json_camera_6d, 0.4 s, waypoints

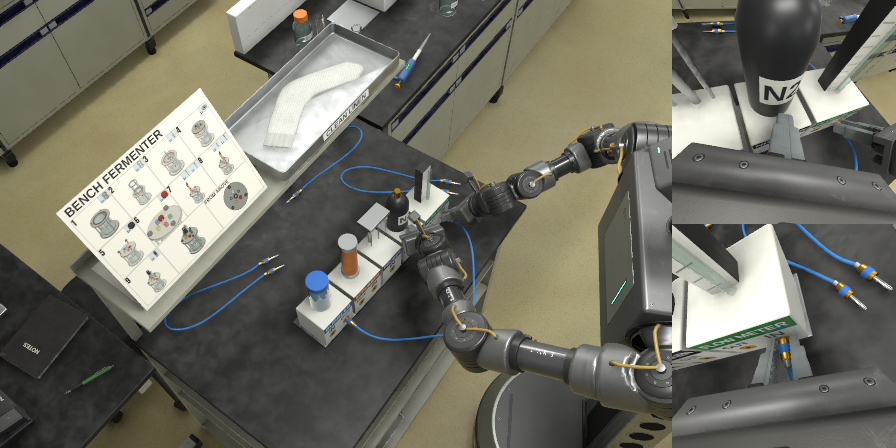R 324 -25 1924, -53 21 83, 66 -52 55, 17. L 208 15 1820, -21 -27 94, 94 -30 13, 0. Base. Camera 1659, -7 -56 -83
{"right": {"position": [0.324, -0.025, 1.924], "rotation": [-0.542, -0.829, -0.139, 0.656, -0.520, 0.547], "gripper": 0.017}, "left": {"position": [0.208, 0.015, 1.820], "rotation": [-0.250, -0.914, -0.321, 0.945, -0.303, 0.126], "gripper": 0.000}, "base": [0.000, 0.000, 0.000]}

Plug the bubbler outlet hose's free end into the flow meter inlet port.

{"right": {"position": [0.328, -0.021, 1.924], "rotation": [-0.542, -0.829, -0.138, 0.656, -0.520, 0.547], "gripper": 0.028}, "left": {"position": [0.208, 0.027, 1.834], "rotation": [-0.257, -0.923, -0.286, 0.945, -0.302, 0.127], "gripper": 0.000}, "base": [0.000, 0.000, 0.000]}
